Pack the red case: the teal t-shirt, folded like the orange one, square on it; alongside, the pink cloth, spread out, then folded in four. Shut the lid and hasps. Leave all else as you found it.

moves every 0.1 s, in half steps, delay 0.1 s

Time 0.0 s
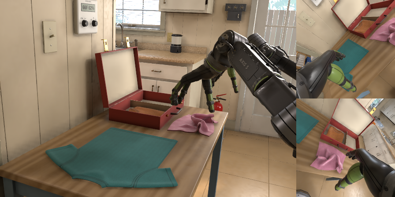C516 R580563546500600500420500561096t515488623i521606624m504606625r487607622l472604602e647532590 L536558464500600501579501439096t515512623i521394624m504394625r487393622l472396602e575540381

R503498500 L503498500
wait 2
R501500502e498496501 Le496502498
Re498492504 Le493502497
Re498490504 L501500502e493502497
Re498488504 Le492504499
Re498486504 Le492506499
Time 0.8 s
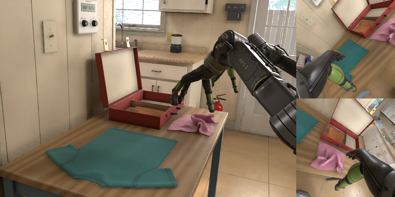C516 R580563546500600500420500561096t515488623i521606624m504606625r487607622l472604602e646531591 L536558464500600501579501439096t515512623i521394624m504394625r487393622l472396602e574540381

R503500500e498484504 Le490508500
Re496484505 Le488512501
Re496482505 Le487514502
Re496480505 Le486518505
Re496480505 L504500502e486524508
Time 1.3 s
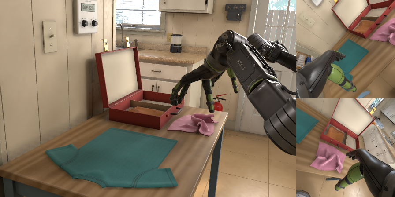C516 R580563546500600500420500561096t515488623i521606624m504606625r487607622l472604602e646527592 L536558464500600501579501439096t515512623i521394624m504394625r487393622l472396602e571542381

Re496480505 Le490524510
Re496480505 Le493524510
R504498499e497480502 Le497522512
Re497482502 Le500516510
Re497482502 Le505510506
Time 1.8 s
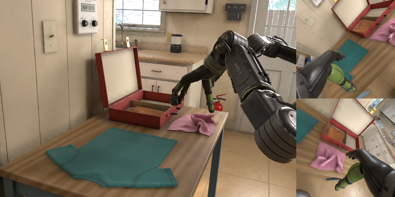C516 R580563546500600500420500561096t515488623i521606624m504606625r487607622l472604602e645521594 L536558464500600501579501439096t515512623i521394624m504394625r487393622l472396602e568548384

Re497482502 Le507508507
Re497482502 Le510506507
Re497480502 Le514504505
R503498500e497482502 Le515500504
Re498484501 L506496501e514498502
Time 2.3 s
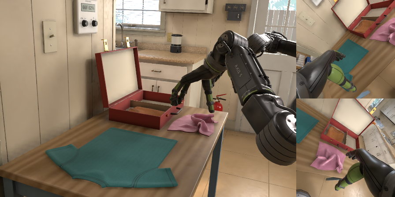C516 R580563546500600500420500561096t515488623i521606624m504606625r487607622l472604602e644516594 L536558464500600501580501439096t515512623i521394624m504394625r487393622l472396602e570550386

Re498488501 Le511498502
Re497490500 Le508498501
L503496500
R503496500e500496500 Le504496499
Re501494502
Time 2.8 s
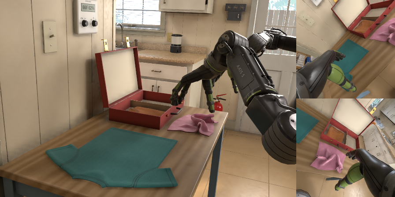C516 R580563546500600500420500561096t515488623i521606624m504606625r487607622l472604602e644513595 L536558464500600501580501439096t515512623i521394624m504394625r487393622l472396602e573550386

Re500496500 Le503498500
hold
hold
hold
hold
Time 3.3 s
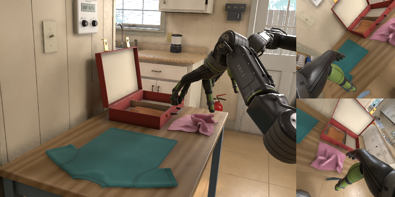C516 R580563546500600500420500561096t515488623i521606624m504606625r487607622l472604602e644512595 L536558464500600501580501439096t515512623i521394624m504394625r487393622l472396602e574549386

B501501501
B504507504
B508517509
B513527515
B517535520
